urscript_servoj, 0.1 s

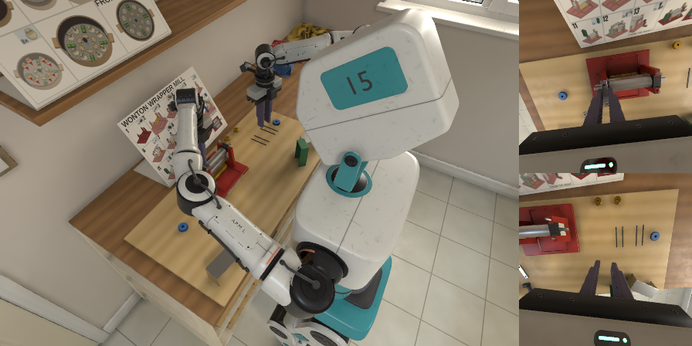R joints -39 136 42 97 -57 80 -133, 460 -294 1049, 0 0 -100, -22 -98 0, 26. L joints 102 -5 -91 46 -80 96 -129, 555 -23 1022, 1 0 -100, 0 -100 0, 13. Torso joints 353. Base. Camera 31 453 1773, 33 -55 -77, -86 -52 0
servoj([-0.6755, 2.3672, 0.7281, 1.6926, -0.9883, 1.4009, -2.3196]) # right
rq_move(203) # right
servoj([1.7838, -0.0801, -1.5958, 0.8033, -1.3940, 1.6827, -2.2535]) # left
rq_move(229) # left
set_torso([0.353])
set_base([0.000, 0.000, 0.0000])

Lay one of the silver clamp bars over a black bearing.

servoj([1.7833, -0.0895, -1.5979, 0.7867, -1.3947, 1.6866, -2.2611]) # left
rq_move(240) # left
set_base([0.000, 0.000, -0.0002])
